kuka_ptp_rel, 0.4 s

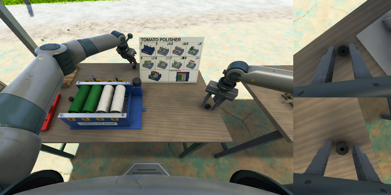R joints 84 67 -97 120 -99 80 -96, 492 -375 17, 0 0 -100, -51 -86 0, 48. L joints 86 18 -96 54 87 -54 9, 883 107 52, 40 -23 -89, -49 -87 0, 32. Torso joints 677. Base. Head 0 52. Camera 131 -2 567, 61 0 -79, 0 -100 0

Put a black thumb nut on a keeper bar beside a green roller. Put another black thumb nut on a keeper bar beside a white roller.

L: PTP_REL {A1 -0.27, A2 0.03, A3 -0.31, A4 0.15, A5 -0.42, A6 0.74, A7 0.29}
L: GRIP(48.1)
